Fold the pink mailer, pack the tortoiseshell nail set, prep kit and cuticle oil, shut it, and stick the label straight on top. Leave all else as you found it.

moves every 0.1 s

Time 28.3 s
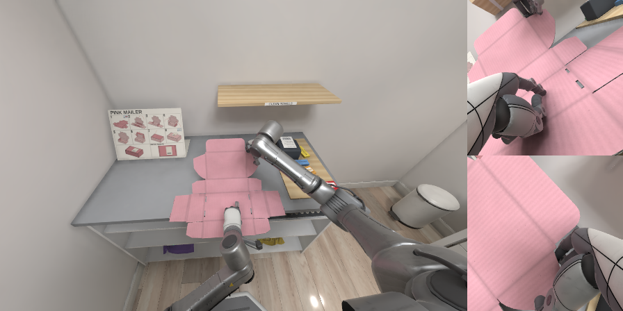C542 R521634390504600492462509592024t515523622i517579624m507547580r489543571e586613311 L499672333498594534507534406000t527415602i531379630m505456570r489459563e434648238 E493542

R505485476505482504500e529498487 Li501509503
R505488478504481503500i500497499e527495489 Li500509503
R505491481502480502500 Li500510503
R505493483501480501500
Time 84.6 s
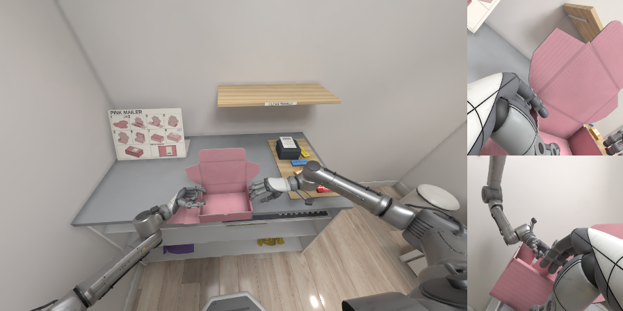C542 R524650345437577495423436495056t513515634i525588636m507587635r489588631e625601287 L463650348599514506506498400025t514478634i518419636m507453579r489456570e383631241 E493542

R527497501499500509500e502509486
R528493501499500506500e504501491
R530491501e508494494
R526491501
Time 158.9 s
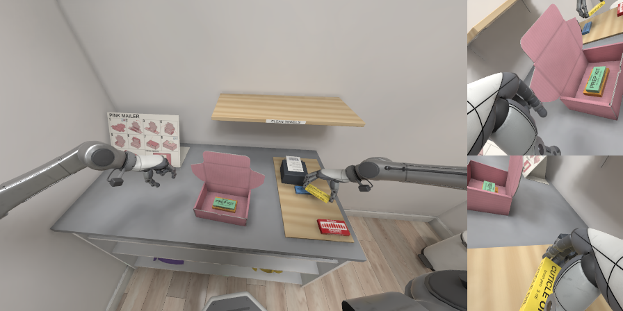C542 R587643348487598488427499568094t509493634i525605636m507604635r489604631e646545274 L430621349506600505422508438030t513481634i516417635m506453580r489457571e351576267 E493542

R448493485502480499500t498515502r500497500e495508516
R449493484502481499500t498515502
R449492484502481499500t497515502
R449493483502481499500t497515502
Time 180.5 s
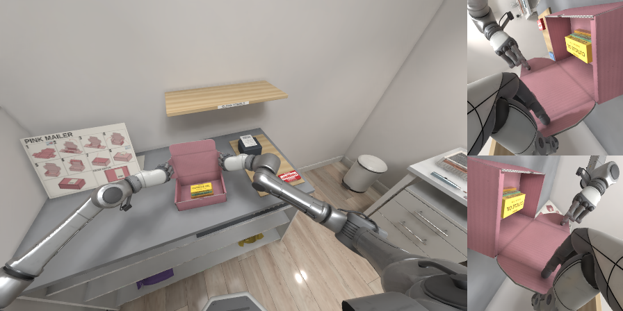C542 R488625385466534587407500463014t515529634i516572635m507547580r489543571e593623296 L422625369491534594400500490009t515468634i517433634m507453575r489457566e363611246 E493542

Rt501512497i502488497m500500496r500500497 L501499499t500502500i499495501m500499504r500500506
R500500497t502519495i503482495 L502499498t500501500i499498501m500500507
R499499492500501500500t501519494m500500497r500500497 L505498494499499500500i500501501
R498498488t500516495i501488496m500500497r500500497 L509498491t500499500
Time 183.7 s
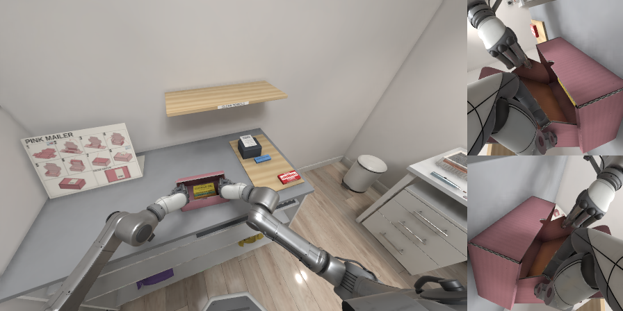C542 R487641363474534591404500473000t517543633i518557633m507548568r489547560e585641267 L439639352478534591403500476000t516464633i519450633m507451567r489453560e384633228 E493542

Rt498514495 Lt501490497i502509496
R500500500t498515495 Lt500498499i500501499
Rt498515495 Lt500501500i500499500
Rt498515494
Rt498514494 Lt500501500i500499500
Rt498514494 L501499499t500501500
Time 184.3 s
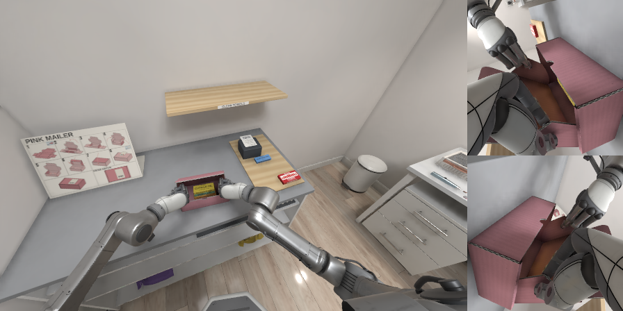C542 R487641363474534591404500473000t517543633i518557633m507548568r489547560e585641267 L439640352478534591403500476000t516466633i519448634m507451567r489453560e384633228 E493542

Rt498514495 Lt499504500i499496500
Rt498514495 Lt499507500i498486500m500500502r500502504
Rt498514495 Lt498510500i497481501m500502508r500501505
Rt498515495 Lt498512501i498480502m500501506r500501506
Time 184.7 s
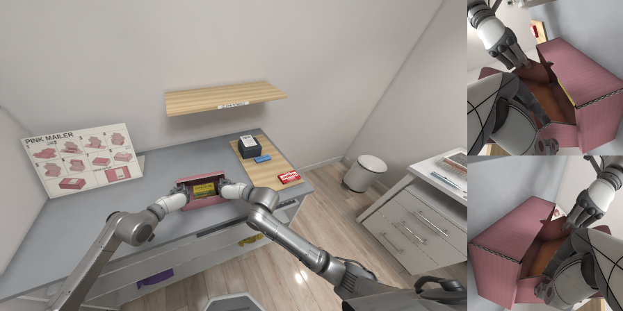C542 R487641363474534591404500473000t517543633i518557633m507548568r489547560e585641267 L439640352478534591403500476015t515474633i517433634m507453572r489454564e384633228 E493542

Rt498515494 Lt498512501i499483502m500501508r500501506
Rt498515494 Lt498512501i500486501m500500506r500501505
Rt498514494 Lt498511500i500487500r500502504
Rt498514494 Lt498511500i500488500m500500503
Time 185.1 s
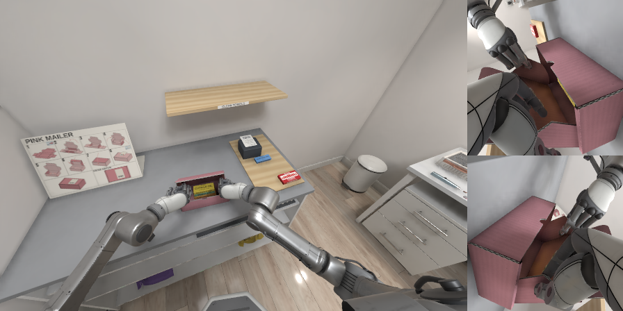C542 R487641363474534591404500473000t517543633i518557633m507548568r489547560e585641267 L439640352478534591403500476038t512488634i516415636m507453579r489456570e384633228 E493542

Rt497514495 Lt498511499i500489499
Rt497514495 Lt498512500i500489500r500500501
Rt497514495 Li500491500
Rt497515494 Lt499505500
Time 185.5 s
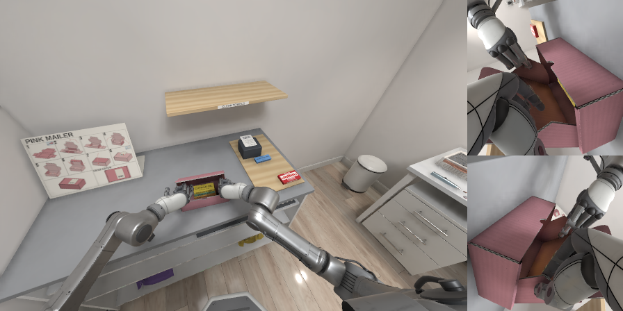C542 R487641363474534591404500473000t517543633i518557633m507548568r489547560e585641267 L440640352478534591403500476058t510501634i516402636m507453580r489457571e384633228 E493542

Rt497515494 Lt500500499
Rt497515494
Rt497515494 L501497494t500498500
Rt497514494 L504493480t500498500e503502484
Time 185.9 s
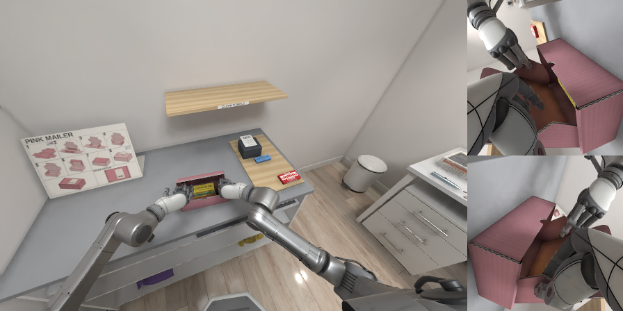C542 R487641363474534590404500473000t517543633i518557633m507548568r489547560e585641267 L440639350478534591403500476057t510500634i516401636m507453580r489456571e385633227 E493542

Rt497514494 L499491469498500500500e495496476
Rt497514495 L481493469494502499500e470477480
Rt497515495 L463496478489505497500t500499500
Rt497515495 L454498488485507496500
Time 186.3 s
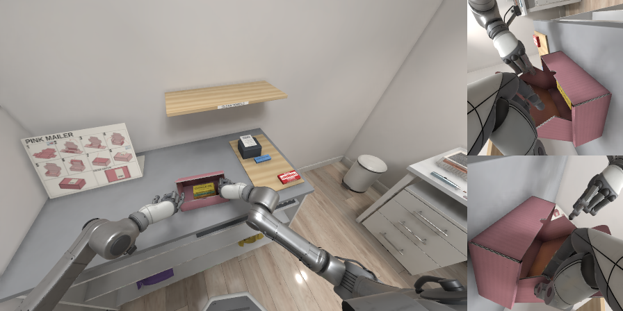C542 R487641363474534591404500473000t517543633i518557633m507548568r489547560e585641267 L433637340481542589402500480055t511498634i516401636m507453580r489456571e373625220 E493542

Rt497515494 L456497501483507495500
Rt497515494 L466496515482506494500
Rt497515494 L478494526482505493500
Rt497515494 L487492533482505493500
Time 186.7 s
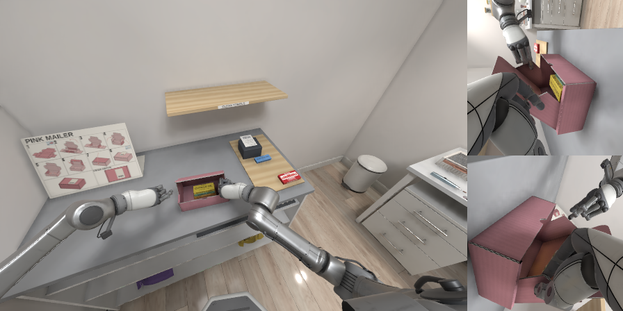C542 R487641363474534591404500473000t517543633i518557633m507548568r489547560e585641267 L419636345495566575401505489055t511498634i516401636m507453580r489456571e357606231 E493542

Rt497514494 L491491536483505492500
Rt496514494 L493492537483506492500
Rt496514494 L496493536483506492500
Rt496515494 L500494536484506491500
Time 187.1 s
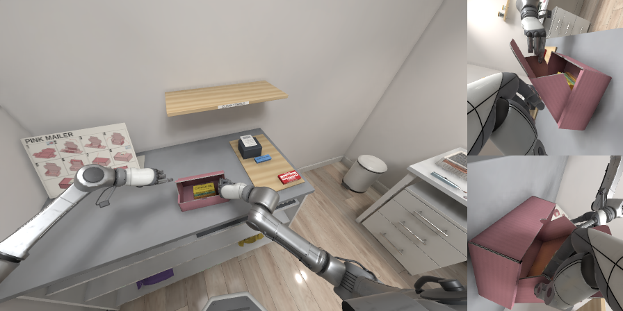C542 R487641363474534591404500473000t517543633i518557633m507548568r489547560e585641267 L417634360510582556401515495055t511498634i516401636m507453580r489456571e359603252 E493542

Rt496515494i502487495 L507496534485506491500
Rt496515494 L516500532486507490500
Rt496515494 L526503530487508490500
Rt496515494 L538508526488509489500
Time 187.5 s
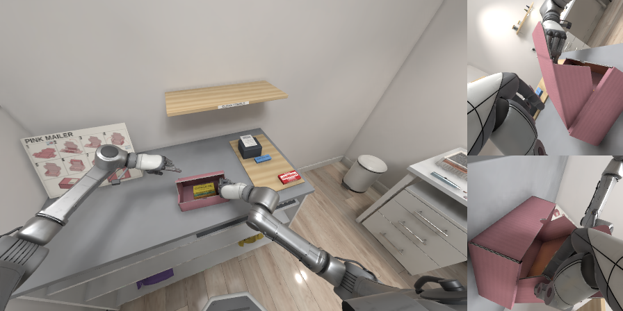C542 R487641363474534591404500473000t517543633i518557634m507548568r489547560e585641267 L423635371526589538404528501055t511498634i516401636m507453580r489456571e369603274 E493542

Rt496515494 L546511523489509488500
Rt496515494 L551513522490509488500
Rt496515494 L550513520492508488500
Rt496515494 L547513515493507490500
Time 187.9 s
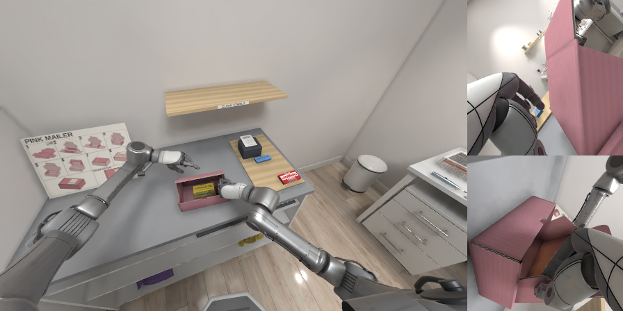C542 R487641362474534591404500473000t517543633i518557634m507548568r489547560e585641266 L446641380548586519412547509055t511498634i516401636m507453580r489456571e387606292 E493542

Rt496515494 L543513509495506492500
Rt496515494 L535512500497503496500
Rt496515494 L525510494
Rt496515494 L511505494
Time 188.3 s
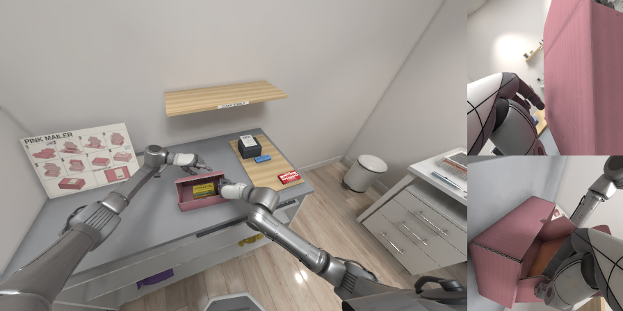C542 R487641362474534590404500473000t517543633i518557634m507548568r489547560e585641266 L458645380553584512415552510055t511498634i516401636m507453580r489456571e398608298 E493542

Rt496515494 L503501497
Rt496515494
Rt496515494
Rt497509497i501492497
Rt499502500i500499500
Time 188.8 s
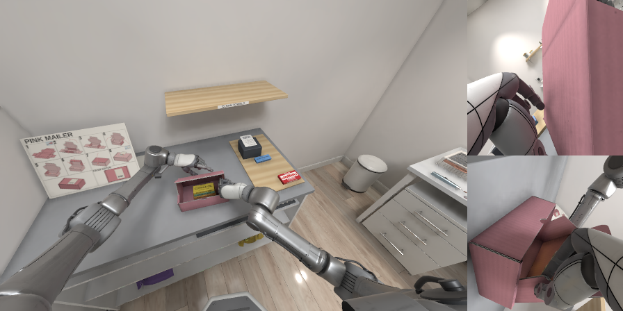C542 R487641362474534590404500473000t517543633i518557634m507548568r489547560e585641266 L459646380553584513415552510055t511498634i516401636m507453580r489456571e398609297 E493542

Rt500499500i500501500
hold
Rt500500499i500501499
Rt500499500i500501500
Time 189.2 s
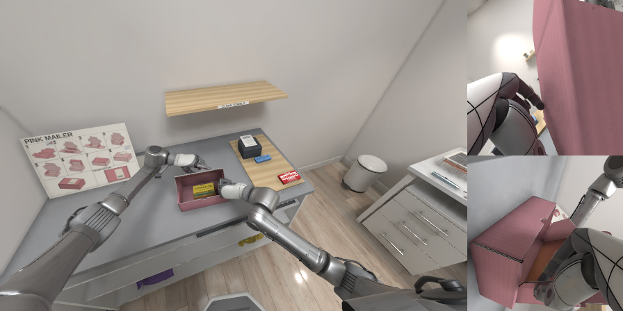C542 R487641362474534590404500473000t517540633i518558633m507548568r489547560e585641266 L459646380553584513415552510055t511498634i516400636m507453580r489456571e398609297 E493542

Rt499497500i499505500
Rt499492500i499508501m500501503r500498504
Rt499491500i499509501m500500505r500497507
Rt499494501i499507502m500499509r500497507
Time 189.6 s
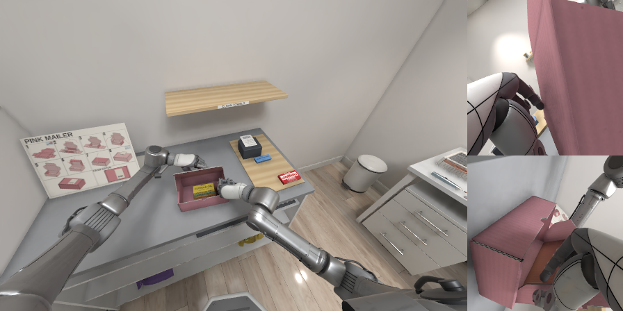C542 R487641362474534590404500473009t516533633i517567634m507549572r489544565e585641266 L459646380553584513415552510055t511498634i516400635m507453580r489456571e398609297 E493542

Ri499504501m500499505r500499506
Ri499502501r500500504
Rm499500502r500500503
Ri500501500
R502498494
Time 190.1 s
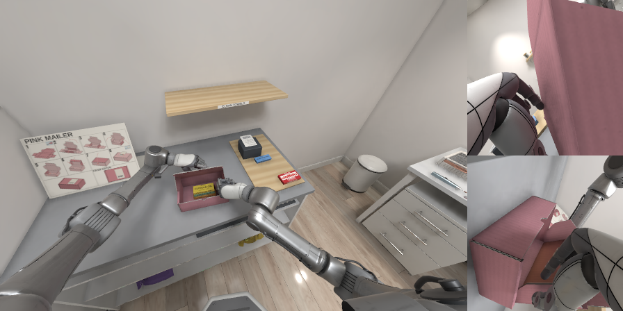C542 R487641362474534590404500473011t515531634i516570636m507547577r489544571e585641266 L459646380553584513415552510055t511498634i516400635m507453580r489456571e398609297 E493542

R506493481m500500502
R515489475498499499500m500500502 Li501501500
R528485483495498498500m500500502
R535480495492497497500m500500502
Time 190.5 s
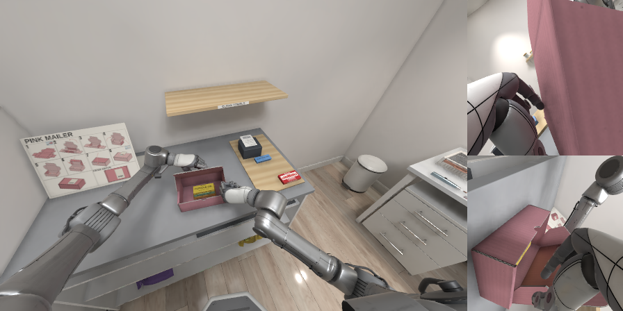C542 R491638355474536590404500472011t515531634i517571635m507547579r489544571e592639263 L459646380553584513415552510055t511498634i516400635m507453580r489456571e399609297 E493542

R530471501488497495500
R517463501484498493500e524468549
R502456496483499491500e504471558
R489452492483500491500
